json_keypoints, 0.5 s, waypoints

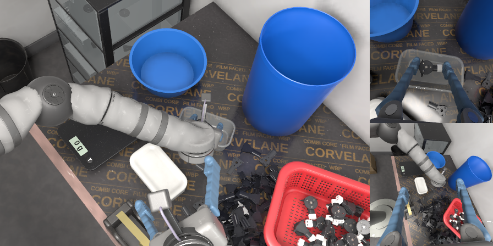R 423 -91 461, 52 56 -64, 85 -31 42, 124. L 729 44 55, 56 23 -79, 38 -92 0, 60. Camera 235 -207 1145, 37 25 -89, 66 -75 7
{"right": {"points": [359.8, -157.4, 538.5, 361.4, -67.9, 430.9, 484.0, -113.1, 491.5]}, "left": {"points": [661.8, 16.3, 150.2, 744.5, 7.2, 54.9, 713.9, 81.6, 55.1]}}

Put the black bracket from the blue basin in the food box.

{"right": {"points": [359.8, -157.5, 538.5, 361.3, -68.0, 430.9, 483.9, -113.0, 491.5]}, "left": {"points": [661.2, 15.9, 128.5, 746.2, 1.0, 33.0, 710.9, 86.7, 33.3]}}
